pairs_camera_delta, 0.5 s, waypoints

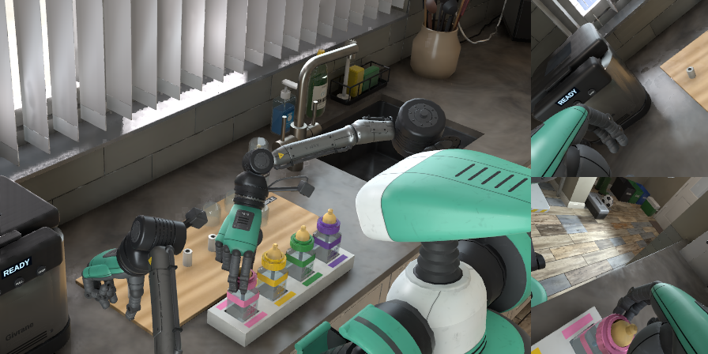R -41 191 1656, -8 85 52, -25 49 -84, 52, tips 15 13 124, 24 80 125, 6 80 125, -10 40 63, -22 40 58. L -236 207 1398, -6 86 51, 77 36 -52, 34, tips 15 -22 124, 23 -71 125, 6 -71 125, -10 -40 66, -22 -39 59. Base. Camera 1131, 7 -86 -51

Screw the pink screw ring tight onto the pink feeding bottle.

R: position x=+0 y=+2 z=-2 rotation rx=+4.5 ry=-53.5 rz=-32.4 thumb thumb_x=+0 thumb_y=+0 thumb_z=+0 index index_x=+0 index_y=+0 index_z=+0 middle middle_x=+0 middle_y=+0 middle_z=+0 ring ring_x=+0 ring_y=+0 ring_z=+3 little little_x=+1 little_y=+0 little_z=+2 | L: position x=+0 y=+1 z=-1 rotation rx=+0.1 ry=+0.0 rz=+0.0 thumb thumb_x=+0 thumb_y=+1 thumb_z=+0 index index_x=+0 index_y=+0 index_z=+0 middle middle_x=+0 middle_y=+0 middle_z=+0 ring ring_x=+0 ring_y=+0 ring_z=+0 little little_x=+0 little_y=+0 little_z=+0 | base forward=+0 left=+0 turn_left=+0.0
